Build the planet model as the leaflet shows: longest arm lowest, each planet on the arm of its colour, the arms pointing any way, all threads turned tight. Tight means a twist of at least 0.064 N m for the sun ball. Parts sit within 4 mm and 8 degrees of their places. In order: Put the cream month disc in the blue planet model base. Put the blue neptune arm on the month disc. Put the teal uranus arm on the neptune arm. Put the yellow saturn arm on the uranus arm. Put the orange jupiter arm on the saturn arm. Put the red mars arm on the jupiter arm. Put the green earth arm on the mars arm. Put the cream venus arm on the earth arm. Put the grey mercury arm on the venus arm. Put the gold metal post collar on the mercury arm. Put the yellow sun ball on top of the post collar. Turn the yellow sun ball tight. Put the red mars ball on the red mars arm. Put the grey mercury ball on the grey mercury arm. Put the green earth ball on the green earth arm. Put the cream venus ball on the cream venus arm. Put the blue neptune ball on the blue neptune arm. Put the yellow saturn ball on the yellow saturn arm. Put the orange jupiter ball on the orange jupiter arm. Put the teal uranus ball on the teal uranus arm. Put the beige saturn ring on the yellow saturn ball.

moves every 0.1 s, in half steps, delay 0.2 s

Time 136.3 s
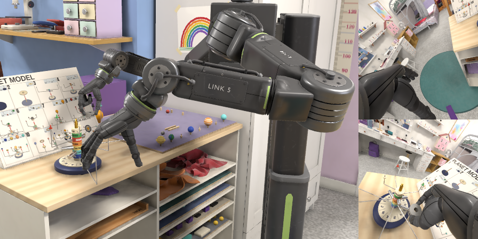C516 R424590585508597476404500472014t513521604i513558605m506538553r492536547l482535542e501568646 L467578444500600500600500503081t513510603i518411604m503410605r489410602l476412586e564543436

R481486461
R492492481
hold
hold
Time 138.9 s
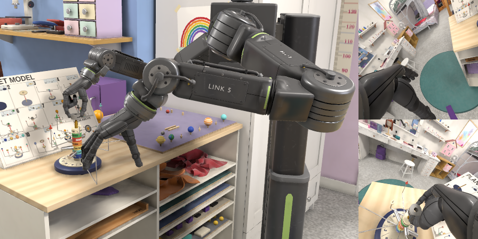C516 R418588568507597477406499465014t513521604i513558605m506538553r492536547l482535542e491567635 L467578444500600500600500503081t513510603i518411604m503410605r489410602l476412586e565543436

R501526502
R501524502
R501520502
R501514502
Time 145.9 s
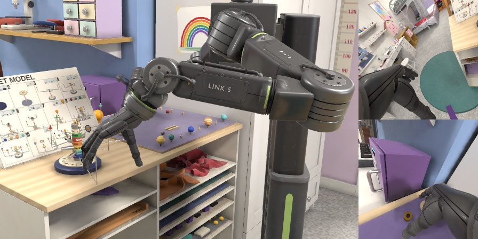C516 R436618720456590503507500600055t513494605i513587604m505536563r492534556l483533550e522562665 L467578444500600500600500503081t513510603i518411604m503410605r489410602l476412586e564543436

R502502499t500503501i500492501
R500504500t500508501i499486494
R497508500t500511497i499484489
R497510500t500512492i500488487
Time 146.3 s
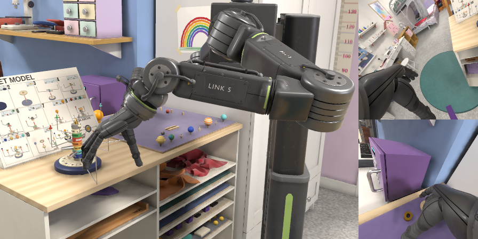C516 R436619720456590503507500600057t513491604i513584605m505536563r492534556l483533550e522562665 L467578444500600500600500503081t513510603i518411604m503410605r489410602l476412586e564543436

R496512498t500511487i501490492
R494512500t500510489i501490497
R494512500t501511493i501496499
R494512500t501509498i500498500
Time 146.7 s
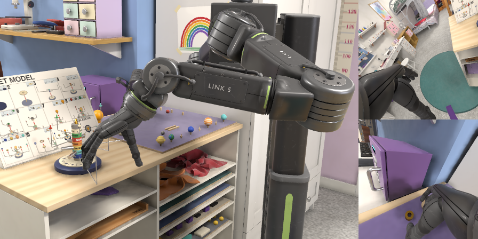C516 R435621720456590503507500600033t513506595i513567592m505536563r492534556l483533550e520563664 L467578444500600500600500503081t513510603i518411604m503410605r489410602l476412586e564543436

R496512498t500502499i501495499m500500499r500500499l500500499
R496512498i500498500m500501500l499500500
R496512498t500502499i500498500
R497512500
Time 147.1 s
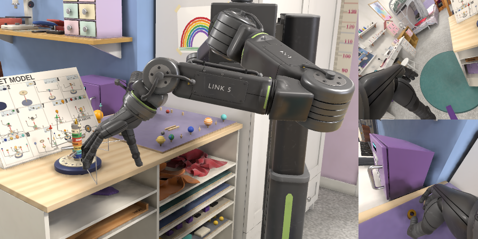C516 R434623720456590503507500600021t513515591i514561591m505536562r492534555l482533550e518563663 L467578444500600500600500503081t513510603i518411604m503410605r489410602l476412586e564543436

R496512501r500500501l501500500
R497512500i500497500m500500499r500500499l501500499
R494518500t500501500i500500501m500499500r500500501l501500500
R494522500t500502500i500498500m500499499r500500499
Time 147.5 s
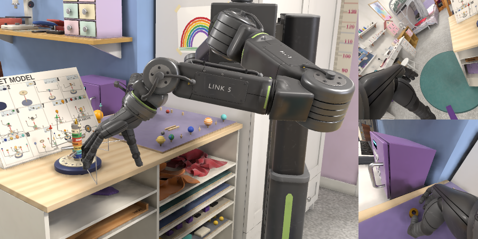C516 R433625720456590503507500600019t514517590i514560591m505537562r492534555l482533550e515564661 L467578444500600500600500503081t513510603i518411604m503410605r489410602l476412586e564543436

R496526501i500498500m500500501r500500501
R497526500t501504500i501495500
R499518498t501504500i501495500
Rt501504500i501495500
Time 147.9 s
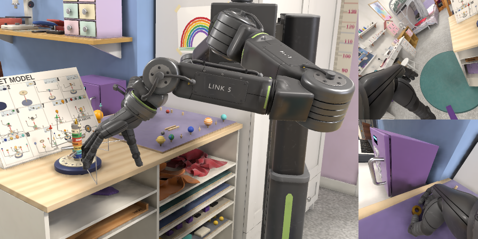C516 R432629720456590503507500600016t513519590i514558592m505536562r492534555l482533550e512564659 L467578444500600500600500503081t513510603i518411604m503410605r489410602l476412586e564543436

Rt500503500i500495500
Rt500503500i500497500
R501502502t500500499i500498499m500500499r500500499
Rt500501499i500497498m500500497r500500497l500500498
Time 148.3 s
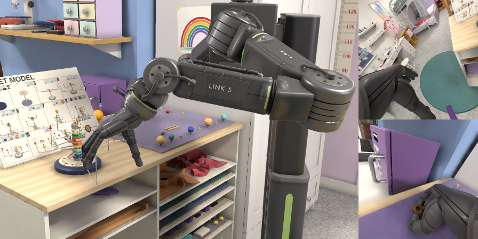C516 R432630719456590503507500600011t514522590i515554592m505537563r492534556l482533550e509564657 L467578444500600500600500503081t513510603i518411604m503410605r489410602l476412586e564543436

hold
Rt500503500i501496499m500500497l500500498
Rm500500497r500500498l500500498
hold
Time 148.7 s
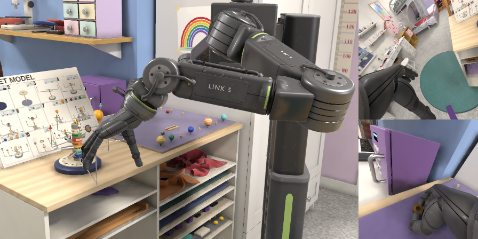C516 R432631720456590503507500600010t514523590i515553591m505537560r492534553l482533548e509564657 L467578444500600500600500503081t513510603i518411604m503410605r489410602l476412586e564543436

R503494500
R502482499500498500500t500502499m500500498r500501498l500501498
R499462493500492500500
R498440479501480502500t500501499i500497499e558490540
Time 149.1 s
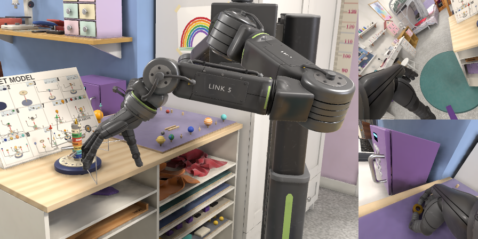C516 R432630719456590503507500600009t514523591i515553592m505537558r492534552l482533547e509564657 L467578444500600500600500503081t513510603i518411604m503410605r489410602l476412586e564543436

R495424457500468500500e574482550
R493412433500458500500m500500501l500500501e576474553
R490410414499452498500r500500501e571468550
R487412401499450498500e559464542
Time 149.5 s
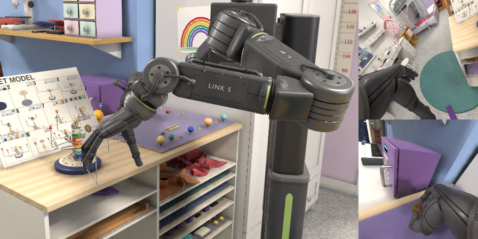C516 R431621716456590499497499600009t515523590i515553592m505537556r492535550l482534545e517563662 L467578444500600500600500503081t513510603i518411604m503410605r489410602l476412586e564543436

R486418394497450500500e547462537
R485422389497448500500t500502499i501496498
R487428385498448501500m500500499r499500499l500500499
R487436383498448501500
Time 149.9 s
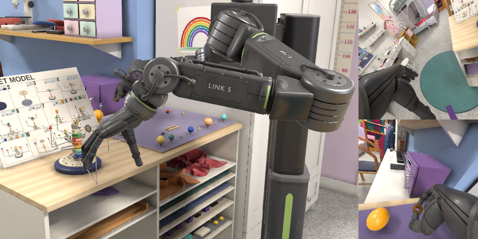C516 R428607700458590488470499596009t515523590i515553592m505537557r492535551l482534546e527558670 L467578444500600500600500503081t513510603i518411604m503410605r489410602l476412586e564543436

R488442380499448498500
R488448380499448498500
R488454377499448498500
R488460374498450501500
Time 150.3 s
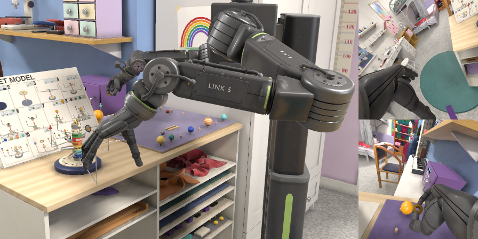C516 R426597681464590477445499583009t515524590i515553592m505537556r491535550l482534545e531553673 L467578444500600500600500503081t513510603i518411604m503410605r489410602l476412586e564543436

R486466371498450501500
R486470368498448501500
R484472367497448500500
R483474365497448500500e457508484
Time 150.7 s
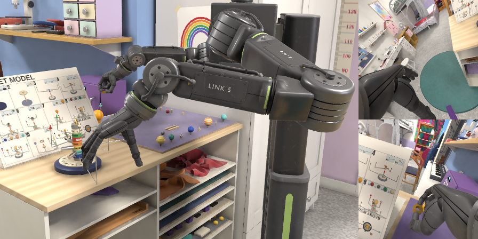C516 R424591661471590468424499565009t515524590i515553592m505537556r491535550l482534545e530553673 L467578444500600500600500503081t513510603i518411604m503410605r489410602l476412586e564543436

R481474362498450501500
R481476359500450500500
R481478359500450500500
R481478362500448500500
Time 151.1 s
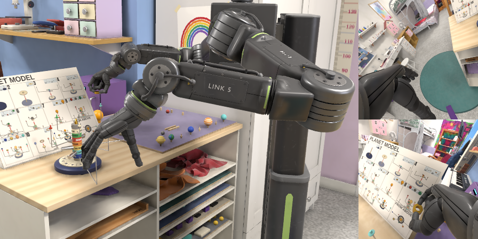C516 R421587639482590461409500541009t515524590i515553592m505537556r491535550l482534545e523554670 L467578444500600500600500503081t513510603i518411604m503410605r489410602l476412586e564543436

R480480365498448501500
R483482368498450501500
R486484371498450501500
R488486377500450500500
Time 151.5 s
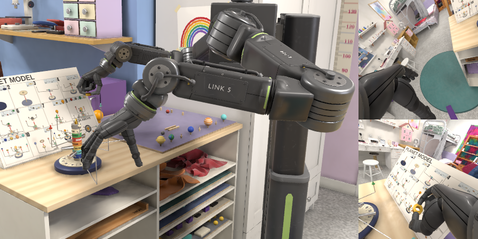C516 R417584616494590457401500514009t515524590i515553592m505537556r491535550l482534545e512557664 L467578444500600500600500503081t513510603i518411604m503410605r489410602l476412586e564543436

R489490381500450500500
R491494387500450500500
R494502390497452500500
R499510393498452501500
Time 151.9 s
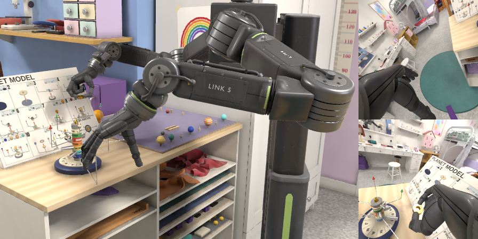C516 R415582596506590457401500486009t515524590i515553592m505537556r491535550l482534545e501559655 L467578444500600500600500504081t513510603i518411604m503410605r489410602l476412586e564543436

R500522401498456501500
R502532409500460500500
R503534426500470500500
R503530448500480500500
